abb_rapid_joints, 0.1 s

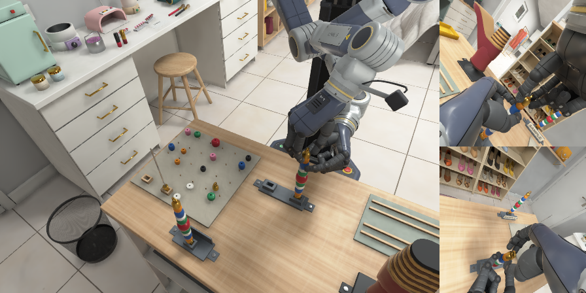R joints -50 69 10 41 -47 -99 71, 562 128 193, 0 0 -100, 79 -61 0, 22, tips 15 28 124, 24 66 126, 7 65 125, -10 41 66, -21 39 59. L joints 94 -44 -63 103 49 -32 -9, 558 130 155, 78 -60 -18, -61 -79 0, 5, tips 16 -33 124, 16 -62 125, 7 -45 63, -10 -43 56, -22 -41 51. Torso joints 556. Base. Camera 992 237 652, -55 -45 -71, -55 83 -9
T_ROB_R: MoveAbsJ [-49.5,68.5,10.2,40.5,-46.8,-99.1,71.3], vmax, fine, tool0;
T_ROB_R: g_MoveTo 22.3;
T_ROB_R: Set_thumb [14.9,28.1,124.3];
T_ROB_R: Set_index [23.8,65.8,125.6];
T_ROB_R: Set_middle [6.8,65.1,125.1];
T_ROB_R: Set_ring [-9.8,40.6,65.9];
T_ROB_R: Set_little [-21.4,39.4,59.5];
T_ROB_L: MoveAbsJ [94.1,-44.3,-63.2,102.7,49.4,-32.0,-9.3], vmax, fine, tool0;
T_ROB_L: g_MoveTo 5.4;
T_ROB_L: Set_thumb [15.8,-33.2,124.2];
T_ROB_L: Set_index [15.8,-62.3,124.8];
T_ROB_L: Set_middle [6.6,-45.0,63.0];
T_ROB_L: Set_ring [-10.2,-42.9,56.1];
T_ROB_L: Set_little [-21.8,-41.3,50.8];
Set_torso [556.1];
Set_base [0.0,0.0,0.0];

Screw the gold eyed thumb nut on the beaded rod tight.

T_ROB_R: MoveAbsJ [-49.2,60.6,11.4,56.6,-40.1,-92.2,46.5], vmax, fine, tool0;
T_ROB_R: g_MoveTo 22.7;
T_ROB_R: Set_thumb [15.0,28.0,124.3];
T_ROB_R: Set_index [23.8,65.7,125.6];
T_ROB_R: Set_middle [6.8,64.4,125.2];
T_ROB_R: Set_little [-20.6,38.6,60.0];
T_ROB_L: MoveAbsJ [94.2,-44.3,-63.2,102.7,49.3,-32.0,-9.3], vmax, fine, tool0;
T_ROB_L: g_MoveTo 0.0;
T_ROB_L: Set_thumb [16.4,-47.6,119.5];
T_ROB_L: Set_index [17.8,-49.0,120.8];
T_ROB_L: Set_ring [-10.6,-42.4,55.9];
T_ROB_L: Set_little [-21.0,-40.5,51.3];
